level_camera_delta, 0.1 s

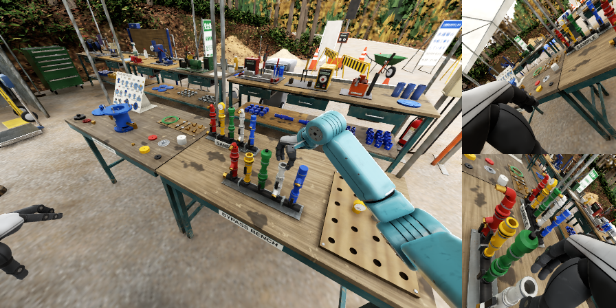R 194 401 470, 0 100 0, -22 0 98, 37, tips 15 21 125, 24 73 126, 6 74 126. L -431 390 180, -1 97 26, 3 26 -97, 96, tips 15 12 123, 21 -106 124, 4 -106 125. Base. Head -8 38. Camera 620, 0 61 79, 100 0 0

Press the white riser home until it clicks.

R505502481500500500501t500499500i500500500m500500500 L500500500 E500500
